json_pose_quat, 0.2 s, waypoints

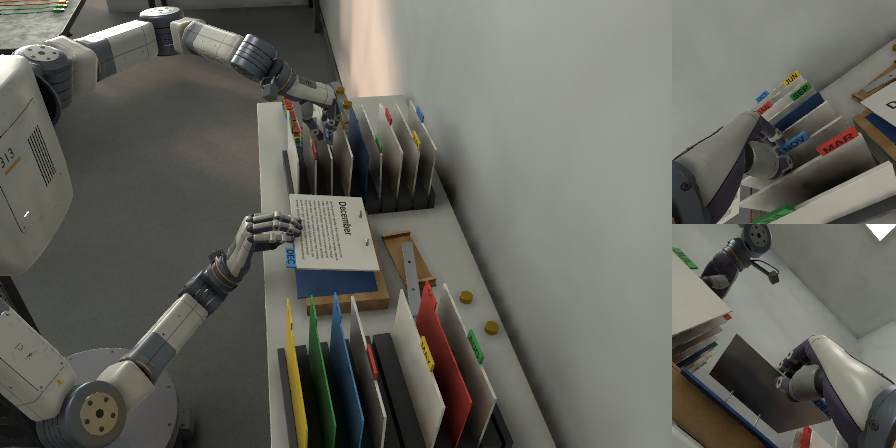R 542 70 106, 98 18 8, -12 18 98, 0, tips 16 41 124, 21 55 126, 4 52 125, -12 50 121, -27 48 109. L 585 333 150, 17 4 -98, -97 -19 -17, 2, tips 15 -37 125, 21 -53 126, 4 -54 126, -13 -54 122, -28 -53 109. Base. Camera 644 -739 818, -2 76 -65, 100 3 0
{"right": {"position": [0.542, 0.070, 0.106], "rotation": [0.525, 0.378, 0.561, 0.517], "gripper": 0.000, "thumb": [0.016, 0.041, 0.124], "index": [0.021, 0.055, 0.126], "middle": [0.004, 0.052, 0.125], "ring": [-0.012, 0.050, 0.121], "little": [-0.027, 0.048, 0.109]}, "left": {"position": [0.585, 0.333, 0.150], "rotation": [0.068, -0.768, 0.634, -0.055], "gripper": 0.002, "thumb": [0.015, -0.037, 0.125], "index": [0.021, -0.053, 0.126], "middle": [0.004, -0.054, 0.126], "ring": [-0.013, -0.054, 0.122], "little": [-0.028, -0.053, 0.109]}, "base": [0.000, 0.000, 0.000]}

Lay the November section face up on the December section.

{"right": {"position": [0.542, 0.070, 0.096], "rotation": [0.525, 0.378, 0.562, 0.516], "thumb": [0.017, 0.077, 0.104], "index": [0.019, 0.030, 0.113], "middle": [0.005, 0.041, 0.119], "ring": [-0.011, 0.046, 0.119]}, "left": {"position": [0.586, 0.333, 0.149], "rotation": [0.068, -0.769, 0.634, -0.054], "gripper": 0.000, "thumb": [0.020, -0.079, 0.102], "index": [0.019, -0.032, 0.115], "middle": [0.005, -0.044, 0.120], "ring": [-0.012, -0.048, 0.119], "little": [-0.027, -0.051, 0.109]}}
